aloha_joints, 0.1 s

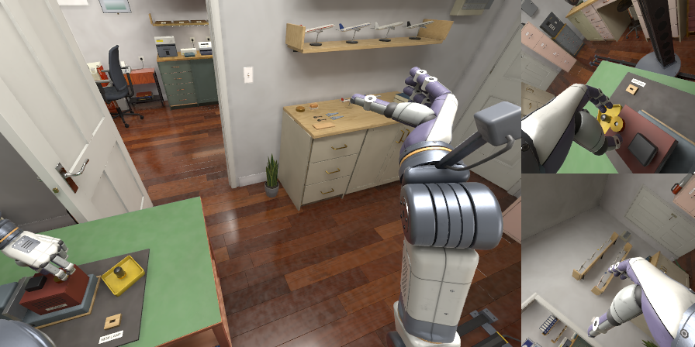R joints 37 1 -24 135 -19 -69 105, 540 -68 665, 73 66 17, 63 -75 20, 96, tips 15 -12 123, 21 106 124, 4 106 125, -13 107 122, -28 104 102. L joints -27 64 34 57 99 -103 -125, 237 664 178, 1 0 -100, -15 99 0, 50, tips 16 -13 124, 23 -78 125, 6 -78 125, -10 -39 61, -22 -40 55. Torso joints 897. Base. Camera 132 26 779, 74 23 -63, 30 -96 0
[-0.471, 1.122, 0.595, 1.000, 1.723, -1.802, -2.176, 0.52, 0.016, -0.013, 0.124, 0.023, -0.078, 0.125, 0.006, -0.078, 0.125, -0.010, -0.039, 0.061, -0.022, -0.040, 0.055, 0.644, 0.017, -0.426, 2.360, -0.331, -1.206, 1.834, 1.00, 0.015, -0.012, 0.123, 0.021, 0.106, 0.124, 0.004, 0.106, 0.125, -0.013, 0.107, 0.122, -0.028, 0.104, 0.102, 0.897, 0.000, 0.000, 0.000]

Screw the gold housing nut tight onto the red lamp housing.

[-0.552, 1.151, 0.655, 1.038, 1.774, -1.809, -2.144, 0.50, 0.015, -0.015, 0.124, 0.023, -0.079, 0.125, 0.006, -0.079, 0.125, -0.010, -0.040, 0.063, -0.022, -0.040, 0.057, 0.646, 0.016, -0.426, 2.359, -0.331, -1.208, 1.834, 1.00, 0.015, -0.012, 0.123, 0.021, 0.106, 0.124, 0.004, 0.106, 0.125, -0.013, 0.107, 0.122, -0.028, 0.104, 0.102, 0.896, 0.000, 0.000, 0.000]
